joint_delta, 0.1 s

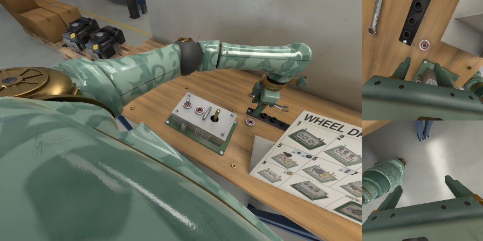R joints 170 37 108 132 29 10 -110, 120 -527 130, 0 -1 -100, 1 -100 1, 110. L joints 82 6 -80 66 109 -107 25, 539 -2 125, 3 -6 -100, -92 -39 0, 60. Torso joints 369. Base. Head 40 60. Camera 106 42 539, 38 32 -87, 64 -77 0

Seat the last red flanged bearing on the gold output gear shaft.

R501500500501500500500500 L455438503402422573427500 B500500500
